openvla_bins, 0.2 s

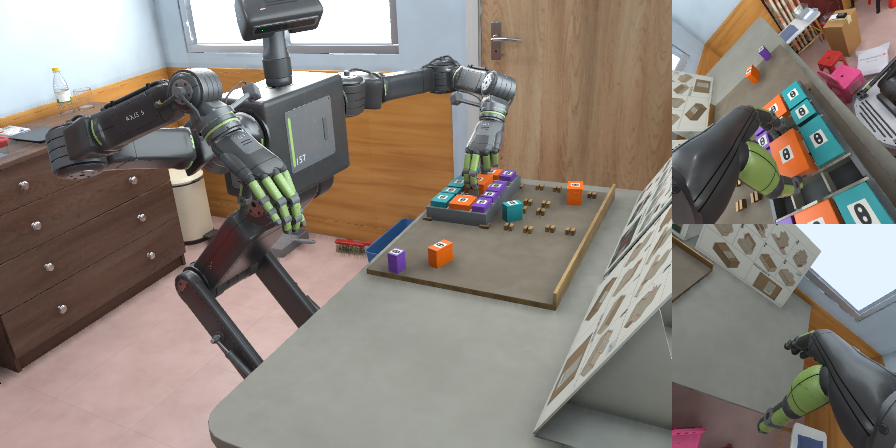R -105 -15 1051, 10 91 41, 79 18 -58, 96, tips 15 -12 123, 21 106 124, 4 106 125, -13 107 122, -28 104 102. L 341 -108 1593, 11 91 41, 52 -40 76, 60, tips 15 -9 124, 24 -84 125, 7 -84 125, -10 -43 56, -22 -42 51. Camera 658, -10 -91 -41

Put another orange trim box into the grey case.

128 128 128 128 128 128 255 128 128 128 128 128 128 128 128 128 128 128 128 128 128 128 128 128 128 128 128 128 169 129 133 128 128 124 128 128 124 128 128 128 128 128 128 128
